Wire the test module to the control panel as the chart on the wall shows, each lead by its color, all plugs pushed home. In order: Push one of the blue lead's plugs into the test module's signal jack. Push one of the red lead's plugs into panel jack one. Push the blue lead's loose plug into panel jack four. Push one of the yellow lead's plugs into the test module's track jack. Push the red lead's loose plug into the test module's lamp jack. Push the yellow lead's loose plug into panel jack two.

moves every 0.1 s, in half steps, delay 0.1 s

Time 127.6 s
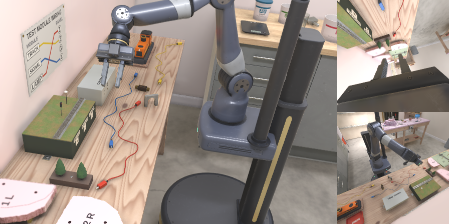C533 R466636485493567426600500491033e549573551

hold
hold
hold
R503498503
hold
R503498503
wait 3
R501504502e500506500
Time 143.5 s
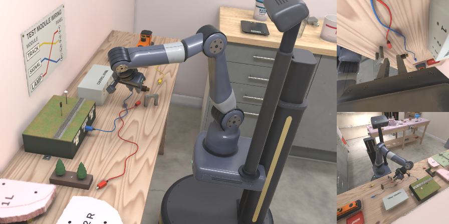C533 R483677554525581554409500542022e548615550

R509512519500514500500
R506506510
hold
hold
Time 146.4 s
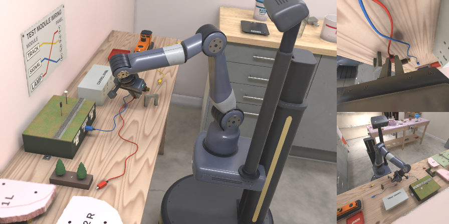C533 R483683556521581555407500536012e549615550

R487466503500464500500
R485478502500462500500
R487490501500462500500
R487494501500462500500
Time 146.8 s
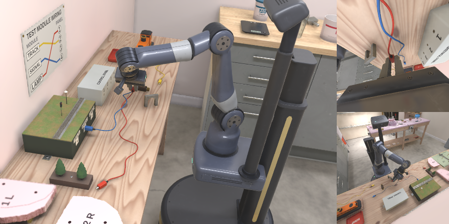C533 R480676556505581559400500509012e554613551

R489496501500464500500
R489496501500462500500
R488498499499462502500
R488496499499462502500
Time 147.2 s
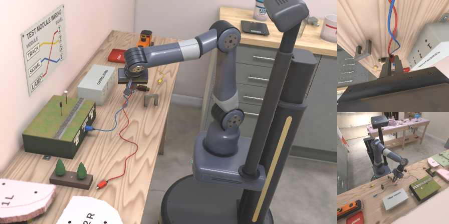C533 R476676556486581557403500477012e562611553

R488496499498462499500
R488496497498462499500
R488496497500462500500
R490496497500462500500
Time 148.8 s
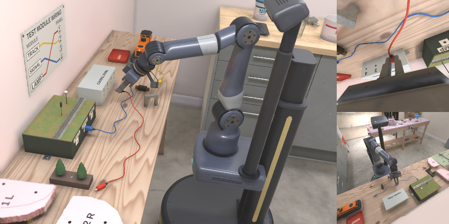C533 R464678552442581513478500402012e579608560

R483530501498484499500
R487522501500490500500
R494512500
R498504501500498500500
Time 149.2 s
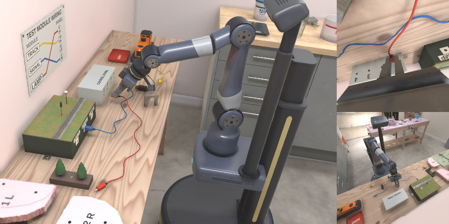C533 R461683552442581508487500401012e575609560

hold
R502498501
R500498500
R491496502
R481496501
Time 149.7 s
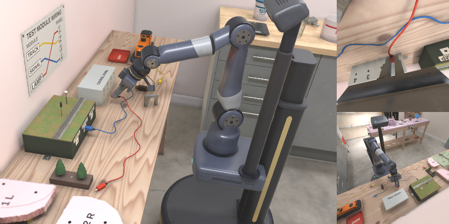C533 R461683552442581508487500401012e574609560

R481498503
R484500504
R485498502
R485498502
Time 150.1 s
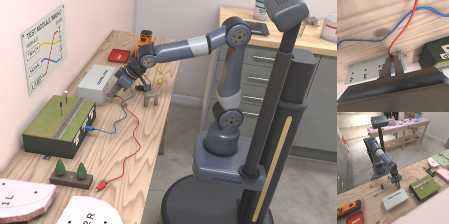C533 R457683553442581508487500401012e571609559

R482500503
R478498504
R477496502
R481496501
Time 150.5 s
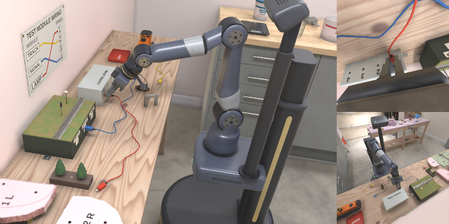C533 R454684553443582508487500401012e567609559

R481496501
R481496501
hold
hold
R494496498
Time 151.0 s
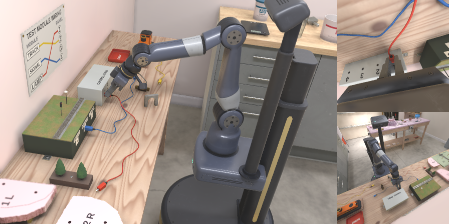C533 R454684553444583508487500401012e567610559

R505496497
R507496498
R507494498
hold
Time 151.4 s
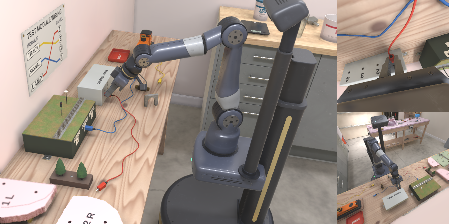C533 R454684553442581508487500401012e568609559

hold
R504494499500498500512
R502494499500498500521
R502494499
R504496499
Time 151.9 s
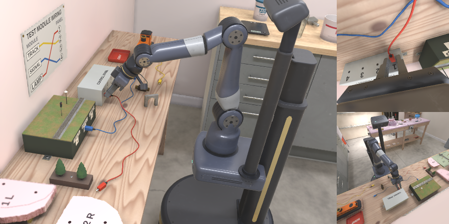C533 R454683553442581508487500401028e569609559

R508490500
R513484499
R518478501499504502500
R524476505499506502500
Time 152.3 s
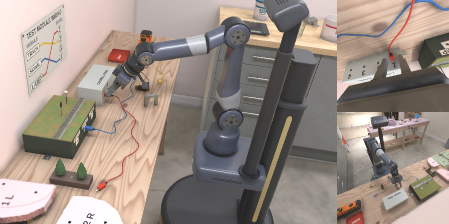C533 R456680553442581508487500401033e571609559

R527474514502512501500
R528474520502518501500
R523478527501522502500
R519484536503528503500
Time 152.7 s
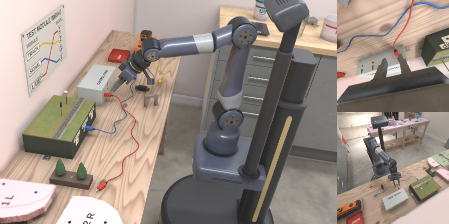C533 R462675557442580516474501403033e578608560

R515490544503534503500
R512494545503536503500
R510494546503536503500
R510494544503536503500
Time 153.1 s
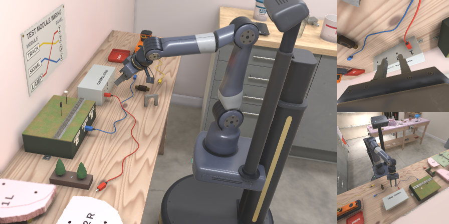C533 R465673565446578530453502412033e579608560

R510494546505538504500
R512494547505538504500
R512496545503536503500
R512496545503536503500
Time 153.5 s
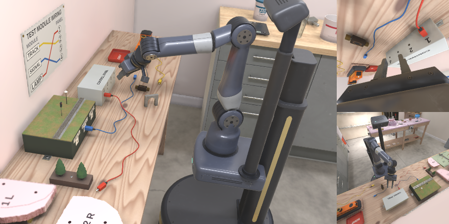C533 R467672576456576548428503430033e575609560

R512494545505536504500
R514494546505536504500
R514496546503536503500
R513496543503536503500
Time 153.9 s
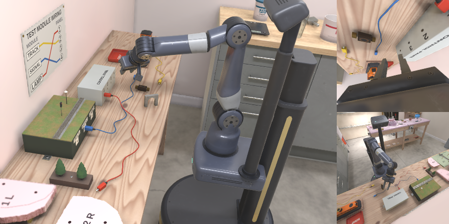C533 R470671585468574559414502450033e572609559

R513494543503536503500
R515496544503536503500
R516502546503536503500
R515508550503534503500
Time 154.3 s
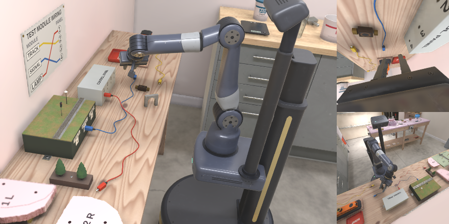C533 R473671594483572568403501475033e566610560

R516518554504532501500
R517526557502530501500
R516530554502524501500
R514530547500520500500
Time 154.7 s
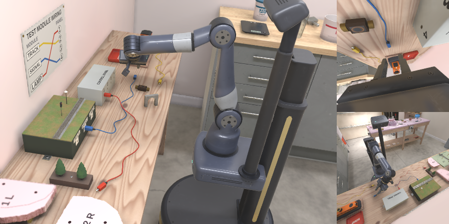C533 R476676607500570571400500501033e558611562

R512526537500514500500
R509520527500510500500
R506510514
R501502504
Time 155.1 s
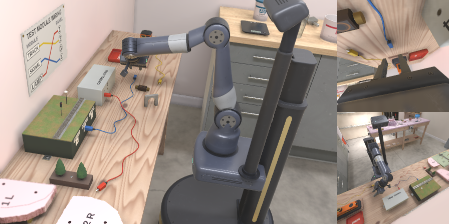C533 R478681613506571571400500509033e555612563

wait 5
R502500499
hold
hold
hold
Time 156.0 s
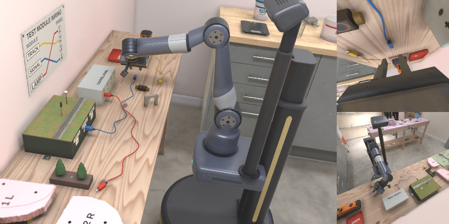C533 R478681613506570571400500508033e555612563

R500510500500500500495
R499520502
R499530502500498500500
R501536502
R502534501500498500500
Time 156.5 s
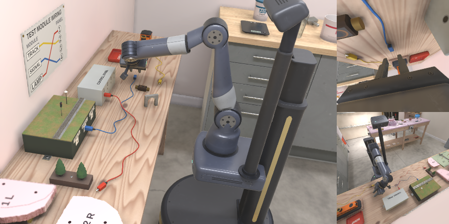C533 R478686613506570571400500508028e553613564

R502528501
R500520500
R500512500
R502506501
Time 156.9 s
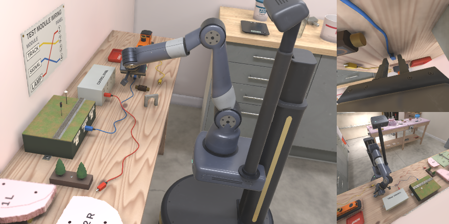C533 R478691613505570571400500507028e551614564

hold
hold
hold
R500498500500500500472
hold
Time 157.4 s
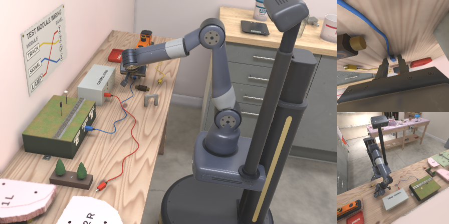C533 R478692613505570571400500507028e551614564

hold
hold
hold
hold
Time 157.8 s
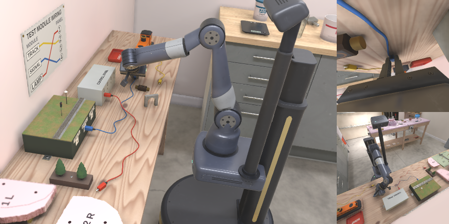C533 R478692613505570571400500507012e551614564

R500492500499496502500
R499480498499492502500
R498470493500488500500
R494462490500482500500
R493460488500474500500
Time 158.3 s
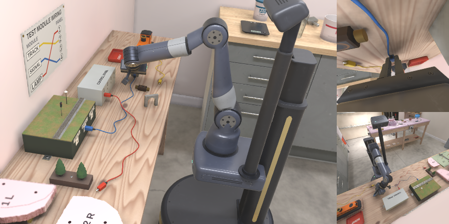C533 R477687612500570571400500500012e556612563

R494462486500470500500
R492470485500466500500
R492482483500464500500
R494490484500464500500
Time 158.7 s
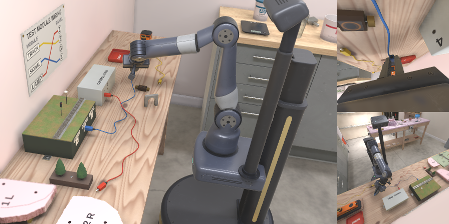C533 R475680609483570569403500476012e566610562

R494494484500464500500
R494496484498462499500
R495496482498462499500
R495496482499462502500
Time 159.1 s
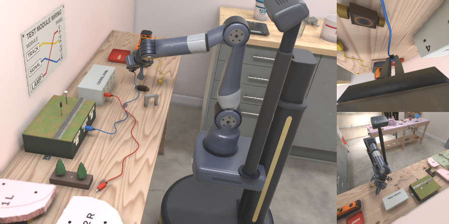C533 R474679605465571561414500450012e575609561

R495496482499462502500
R495496482500464500500
R495496480500464500500
R495496480498462499500
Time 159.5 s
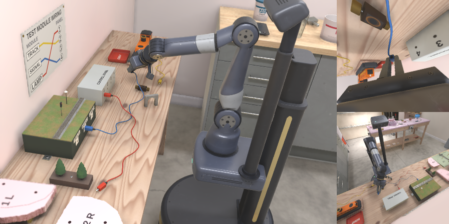C533 R472678601449570549431500428012e583608561

R497496481498462499500
R497496481500464500500
R495498480500462500500
R491502481500464500500
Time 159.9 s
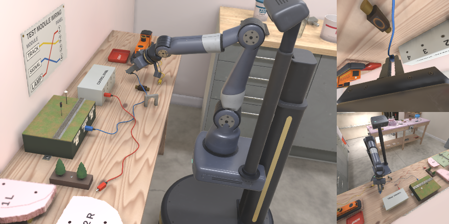C533 R471677596437570532454500411012e587608559

R487510480500464500500
R484518483500468500500
R483520487500474500500
R482518491500478500500
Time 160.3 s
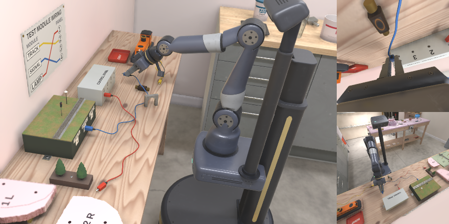C533 R468680593431570516477500403012e585608560

R483518493500484500500
R488514497500492500500
R496508499500496500500
hold
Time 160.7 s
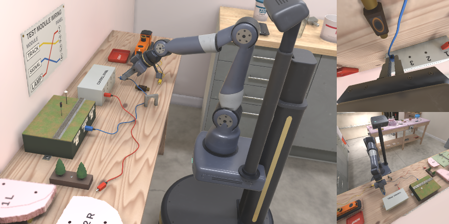C533 R465683591430570509487500401012e581608561

hold
R500498500
R496498501
R487498503
R482500503
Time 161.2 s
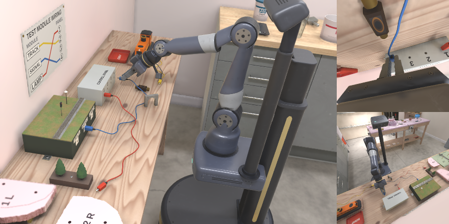C533 R464683592429570509487500401012e580608561

R482500503
R485500502
R485498502
R483498501
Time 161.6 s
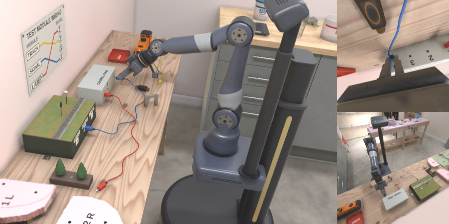C533 R461683592430570509487500401012e576608562

R481500503
R481500503
R479498502
R474500503
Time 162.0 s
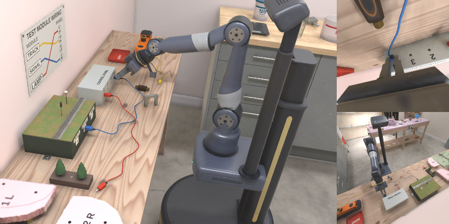C533 R459683592430571509487500401012e574609563

hold
hold
R492500500
R505500497
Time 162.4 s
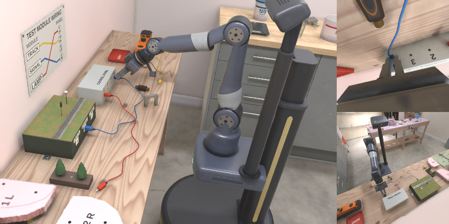C533 R459683593431572509487500401012e574609563

R507500498
hold
R505498497
hold
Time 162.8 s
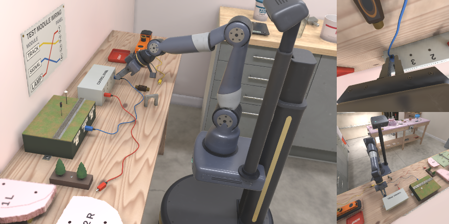C533 R459683593429570510487500401012e575609563

R505498497500500500512
R502498499
R501498498500498500520
R500498500
R502496501
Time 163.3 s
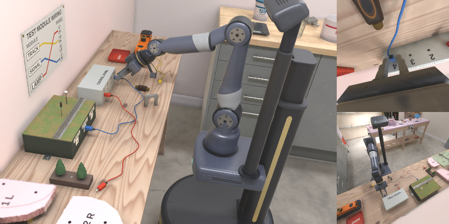C533 R459683592429570509487500401033e575609563

R506490500
R513484499
R521478500498498499500
R527474499498494499500
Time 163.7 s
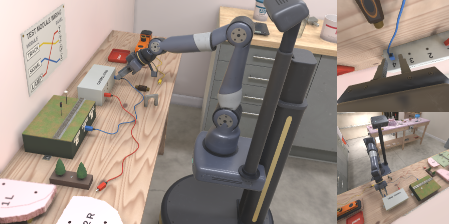C533 R461681592429570509487500401033e577608562

R533472501500490500500
R537472502500484500500
R536478504500476500500
R536484506500470500500
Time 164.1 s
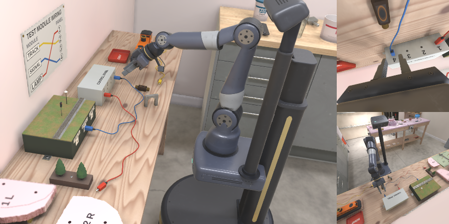C533 R468674592429570502497500400033e586608559

R533490507500466500500
R531492509500464500500
R530494511500462500500
R530496511500462500500
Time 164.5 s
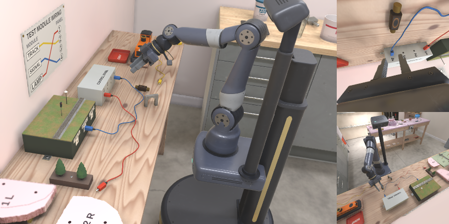C533 R475672594430570486519500402033e585608558

R530496511500464500500
R533496509500464500500
R533494509500462500500
R532496511500464500500
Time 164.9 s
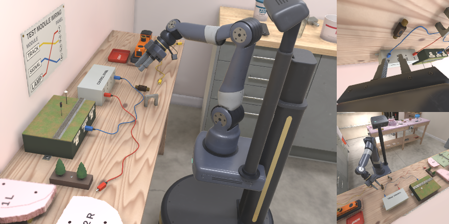C533 R483671596438570465549500413033e580608562

R532496511498464499500
R534496512498464499500
R535500514500464500500
R539506515500464500500
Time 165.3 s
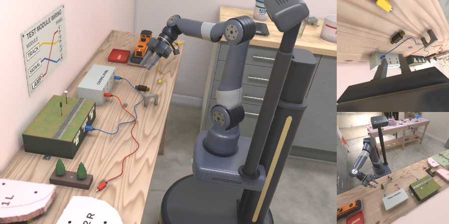C533 R489671598448570451569500427033e576609567

R545518517500468500500
R548526520500470500500
R546530521500476500500
R542532520500480500500
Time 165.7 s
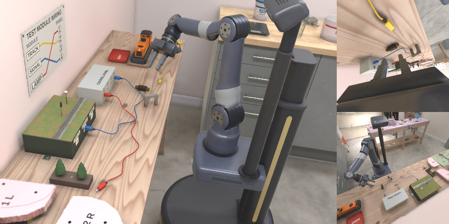C533 R500675603463570438586500449033e571610575

R533528516500486500500
R524522511501490498500
R513512506
hold
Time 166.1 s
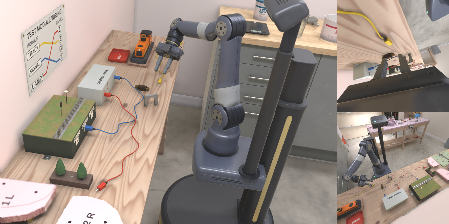C533 R507681606469570435590500457033e570611578

hold
hold
R499510502500500500494
R500520506
R500530508
